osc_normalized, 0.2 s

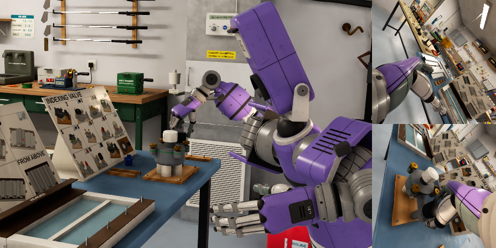R 163 -586 1007, 4 -21 -98, 98 18 0, 34, tips 15 13 124, 15 81 126, 6 43 74, -10 40 66. L 421 284 1081, 33 -93 -18, -92 -36 17, 96, tips 15 12 123, 21 -106 124, 4 -106 125, -13 -107 122. Base. Camera 853 1019 1373, -40 -90 -18, -92 40 3

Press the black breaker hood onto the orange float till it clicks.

[0.000, 0.000, 0.119, 0.000, 0.000, 0.000, 0.28, 0.000, 0.000, 0.000, 0.000, 0.000, 0.000, 0.000, 0.000, 0.000, 0.000, 0.000, 0.000, 0.000, 0.000, 0.000, 0.000, 0.000, 0.000, -1.00, 0.000, 0.000, 0.000, 0.000, 0.000, 0.000, 0.000, 0.000, 0.000, 0.000, 0.000, 0.000, 0.000, 0.000, 0.000]
